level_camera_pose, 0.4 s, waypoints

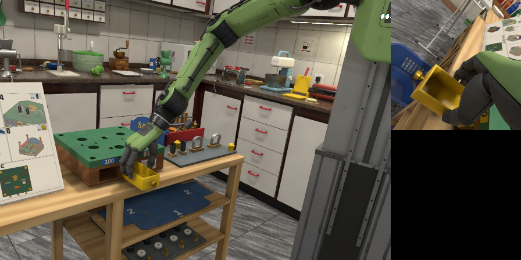R -120 379 821, -7 100 7, -71 0 -70, 52, tips 15 13 124, 24 80 125, 6 80 126, -10 43 56. Base. Camera 1225, 3 28 96, 99 -12 0
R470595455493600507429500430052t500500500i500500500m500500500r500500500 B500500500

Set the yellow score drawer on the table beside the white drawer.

R468595457491599509431500428037t502538489i498480497m500482496
